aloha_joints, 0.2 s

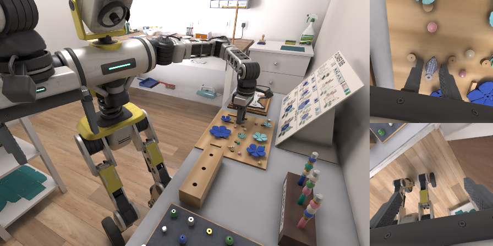R joints -21 131 41 114 -50 86 -135, 352 -247 238, 0 0 -100, 0 -100 0, 110. L joints 73 80 -79 114 -95 86 47, 369 369 20, 0 0 -100, 22 -98 0, 29. Torso joints 374. Base. Camera 705 -268 457, -61 57 -56, 68 73 0
[1.269, 1.395, -1.371, 1.989, -1.661, 1.502, 0.815, 0.26, -0.362, 2.282, 0.720, 1.993, -0.877, 1.503, -2.357, 1.00, 0.374, 0.000, 0.000, 0.000]

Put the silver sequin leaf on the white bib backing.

[1.269, 1.395, -1.370, 1.990, -1.661, 1.502, 0.815, 0.12, -0.362, 2.282, 0.720, 1.993, -0.877, 1.503, -2.357, 1.00, 0.374, 0.000, 0.000, 0.000]
